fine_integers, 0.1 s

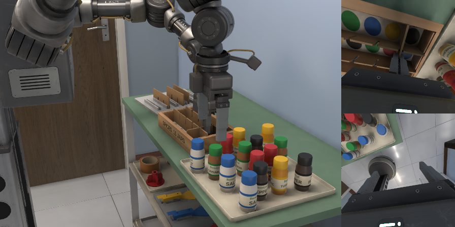R 419 -427 1051, 0 0 -100, 0 -100 0, 110. L 555 14 834, 0 0 -100, 19 -98 0, 3. Base. Camera 167 -1150 1375, 21 91 -36, 97 -23 -2
41906,-42691,105139,-31411,-1,1,11000,55472,1418,83424,-31260,-2968,-29,255,0,0,0

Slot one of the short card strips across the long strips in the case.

41947,-42684,105164,-31415,-1,0,11000,55503,1418,83199,-31265,-2972,-32,1282,1,0,1
